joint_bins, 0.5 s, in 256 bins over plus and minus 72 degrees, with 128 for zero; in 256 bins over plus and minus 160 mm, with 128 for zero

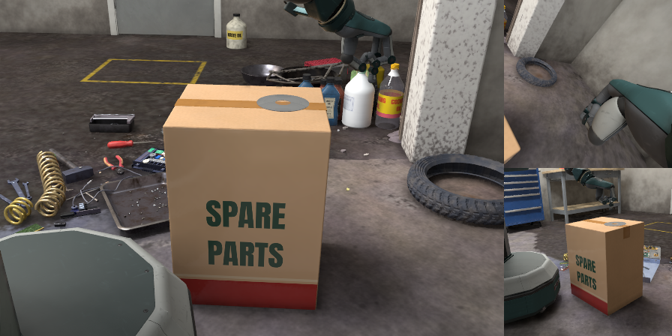R joints 23 60 107 -38 0, 604 -217 579, 22 -9 -97, 89 -39 23, 0, tips 21 45 80, 17 48 125, 6 44 75. Torso joints 474. Camera -164 -740 830, 60 67 -44, 74 -67 1

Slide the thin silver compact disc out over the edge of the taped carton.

109 145 130 86 128 0 128 128 128 128 128 128 128 128 128 128
